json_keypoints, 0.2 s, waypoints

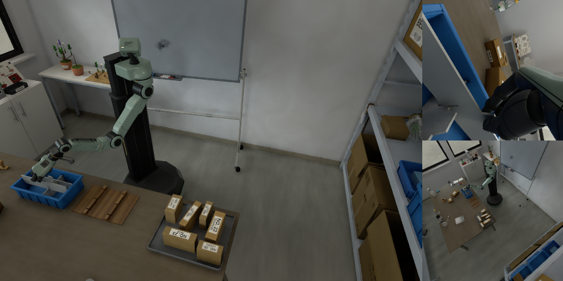R -1 -790 141, -54 -27 -80, 34 -94 8, 0, tips 20 49 149, 32 65 151, 8 68 149, -14 52 67. Base. Camera 1497 -1027 1334, -48 62 -62, 78 62 2
{"arm": {"points": [63.5, -758.1, 237.2, -4.3, -780.6, 140.3, 2.4, -799.3, 141.9], "thumb": [19.6, 48.6, 149.0], "index": [31.8, 65.5, 150.5], "middle": [8.5, 67.9, 149.3], "ring": [-13.6, 52.2, 66.9]}, "base": [0.0, 0.0, 0.000]}

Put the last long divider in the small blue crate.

{"arm": {"points": [63.6, -758.4, 210.3, -4.2, -781.1, 113.4, 2.5, -799.9, 115.1], "thumb": [22.2, 62.8, 144.0], "index": [29.3, 57.1, 146.9], "middle": [7.9, 61.9, 146.6], "ring": [-13.6, 52.3, 66.9]}}
